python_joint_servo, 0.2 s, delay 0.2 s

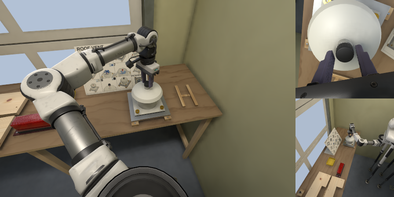R joints -45 103 84 98 -103 -94 -1, 750 -50 188, 1 0 -100, 80 60 1, 40. Torso joints 664. Base. Camera 249 -7 605, 68 -6 -73, -9 -100 0
arm.servo_j([-0.784, 1.797, 1.466, 1.716, -1.804, -1.632, -0.022])
arm.gripper.move(0.040)
torso.move(0.664)
base.move(0.000, 0.000, 0.000)

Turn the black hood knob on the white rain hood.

arm.servo_j([-0.786, 1.863, 1.523, 1.711, -1.864, -1.574, -0.910])
